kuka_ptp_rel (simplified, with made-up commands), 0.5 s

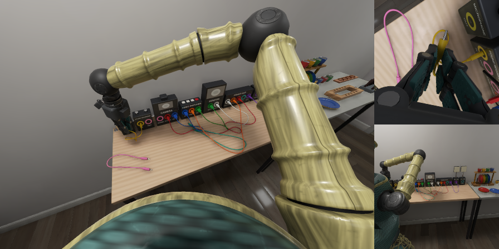R joints 117 -3 78 101 -67 -69 29, 506 327 985, 2 8 -100, 94 -34 0, 11. Torso joints 565. Base. Head 5 46. Camera 131 6 1415, 70 6 -72, 8 -100 0

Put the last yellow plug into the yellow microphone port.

PTP_REL {A1 2.30, A2 -5.60, A3 -6.80, A4 -2.72, A5 1.17, A6 5.62, A7 33.15}
GRIP(0.0)
SET_torso({t1 1.6})
